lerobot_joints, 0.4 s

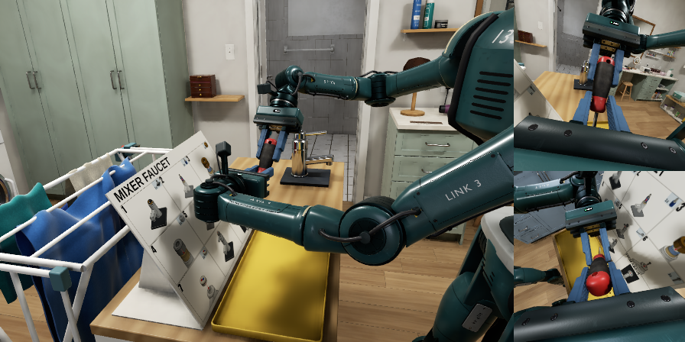R joints 60 47 -58 97 -86 68 -36, 513 -129 235, 15 63 -76, 97 -24 0, 33. L joints 46 -4 -23 44 -80 85 -91, 521 -95 205, -24 -97 -6, -97 24 0, 27. Torso joints 490. Base. Camera 332 667 508, 24 -90 -36, -97 -24 -3
{"right_j1.pos": 60.1, "right_j2.pos": 46.9, "right_j3.pos": -57.8, "right_j4.pos": 96.8, "right_j5.pos": -86.0, "right_j6.pos": 67.8, "right_j7.pos": -36.4, "right_grip.pos": 30, "left_j1.pos": 46.3, "left_j2.pos": -4.2, "left_j3.pos": -23.0, "left_j4.pos": 43.7, "left_j5.pos": -79.8, "left_j6.pos": 85.1, "left_j7.pos": -91.0, "left_grip.pos": 25, "t1.pos": 489.5, "forward.pos": 0.0, "left.pos": 0.0, "turn_left.pos": 0.0}

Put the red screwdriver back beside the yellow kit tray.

{"right_j1.pos": 60.1, "right_j2.pos": 47.0, "right_j3.pos": -57.8, "right_j4.pos": 97.0, "right_j5.pos": -86.3, "right_j6.pos": 67.6, "right_j7.pos": -35.8, "right_grip.pos": 51, "left_j1.pos": 46.3, "left_j2.pos": -4.2, "left_j3.pos": -23.0, "left_j4.pos": 43.8, "left_j5.pos": -79.8, "left_j6.pos": 85.1, "left_j7.pos": -90.9, "left_grip.pos": 0, "t1.pos": 489.5, "forward.pos": -0.1, "left.pos": -0.1, "turn_left.pos": 0.0}
